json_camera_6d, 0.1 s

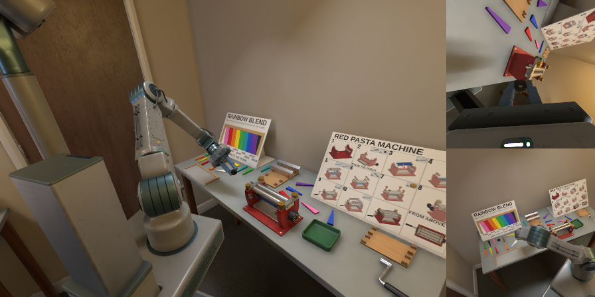R 45 101 937, 63 68 -38, 53 -73 -42, 26. Base. Camera 1371, -13 -92 -38
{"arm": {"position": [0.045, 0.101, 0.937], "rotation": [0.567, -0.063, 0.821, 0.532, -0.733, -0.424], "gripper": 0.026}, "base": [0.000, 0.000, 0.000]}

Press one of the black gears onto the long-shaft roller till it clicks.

{"arm": {"position": [0.065, 0.112, 0.916], "rotation": [0.267, 0.001, 0.964, 0.493, -0.859, -0.136], "gripper": 0.000}, "base": [0.000, 0.000, 0.000]}
